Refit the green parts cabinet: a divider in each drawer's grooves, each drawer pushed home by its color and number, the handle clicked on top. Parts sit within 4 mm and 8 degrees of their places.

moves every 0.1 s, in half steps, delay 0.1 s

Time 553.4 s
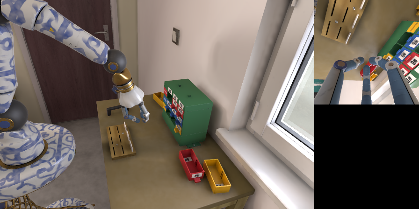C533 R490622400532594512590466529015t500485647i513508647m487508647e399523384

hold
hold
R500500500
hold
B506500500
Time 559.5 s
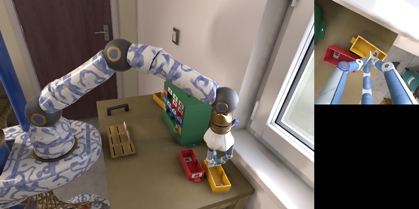C533 R561640363512599504515502401000t500491647i506504646m495504646e479558390

R507522499
R504510502
R500504500
hold
R500500500
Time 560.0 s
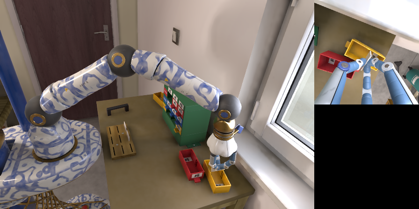C533 R562643363513599504513502401000t500491647i506504646m495504646e480560389

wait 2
R499502502
R497506501
R497508501501502498500
R500508500
R497508501500500500500
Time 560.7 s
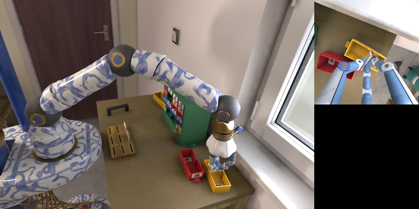C533 R562645363514599504512503401000t500491647i506504646m495504646e480560390

R495510498499500502500
R500512500498500510500
R506518501496500518500
R508530501493500516500
R505538502486500511500
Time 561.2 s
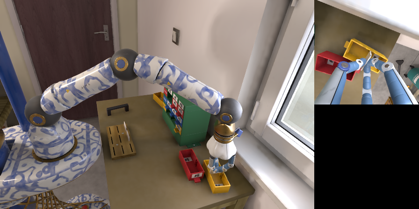C533 R562649363505600502512501401000t500491647i506504646m495504646e484567389

R503536503477502503500m518488487
R501528503472502499500
R498514504481500498500
hold
hold
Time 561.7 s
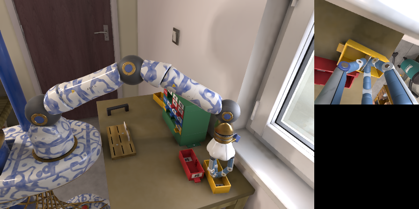C533 R562654363504599486511486402000t500491646i506505646m495505646e485570397

Rt500511494i487491491m514490490
R500502500t500504498i495497497m505497497
Rt500499500i501500500m499500500
R498498499t500499500i501500500m499500500
R498490499t500498500i502500500m499500500
R500480500t500498499i502501499m498501499
R500470500t500495499i505502499m494503499
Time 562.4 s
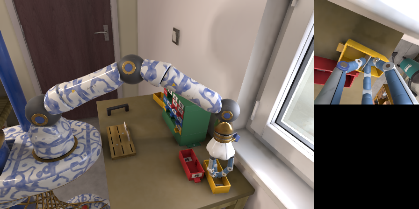C533 R562653363503599486512486402005t500488647i508506647m493506647e484569397

R499468506t500494500i506503500m492503500
R495478531t500496501
R493490556
R492504564m499500500
R492510558i501500500e493498536
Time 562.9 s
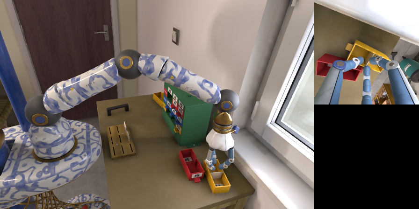C533 R561648373504599486512485402018t500483647i514509646m485509647e482565402

R496514535501500503500e498508525
R498512514
R500508500
hold
hold
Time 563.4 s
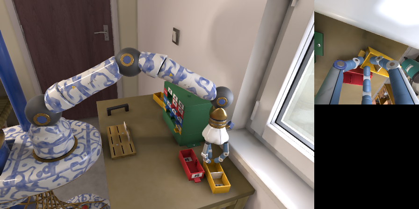C533 R560650377503599486512486402018t500483647i515509646m485509647e482567405

hold
R499510502501498498500t500506500i497497500m504497500
R499520502
R499518502t500506500i496498500m504497500
R500510500t500506500i496498500m504497500
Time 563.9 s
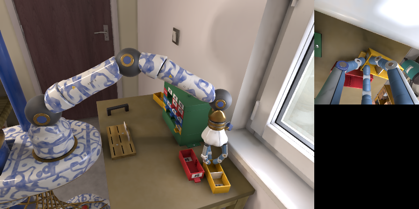C533 R560653378503599486513486402008t500489647i511507646m490506646e482567405

R500506500t500501499i496498500m504497500
Rt500500499m504497500
R500502500i496497500m504496500
R500494500i496497500m504496500
R500472500i496497500m500499499
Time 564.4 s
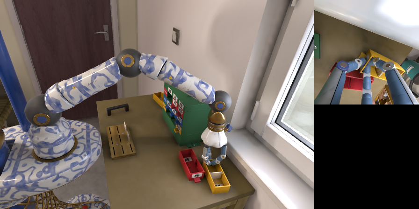C533 R560653378503599486513486402003t500488647i507505648m493504648e482567405

R497448501t500507497i493495495m508495494
R480428500502498501500t500518489i479487483m523487482
R461422500502494501500t500528481i469481469m534480469
R429444502504490502500t500530479i466480465m535478464
R403476503503488503500i467480466m534479465
